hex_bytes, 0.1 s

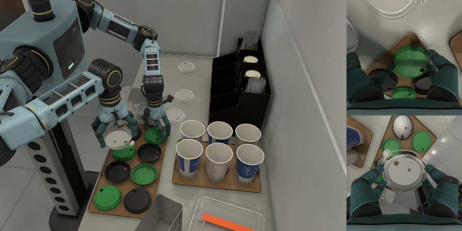R -174 636 619, 0 100 -1, -90 0 -44, 81, tips 18 -48 131, 19 49 131, -19 50 131, -19 -49 131. L -71 827 841, 0 100 0, 67 0 -74, 112, tips 19 53 131, 19 -92 115, -19 -29 132, -19 62 130. Base. Camera 855, 0 67 74, 100 0 0

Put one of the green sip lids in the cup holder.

80080080080080080068880080080080080080080080080080080080081480078D800800800000800800800800800800800800800800800800800800800
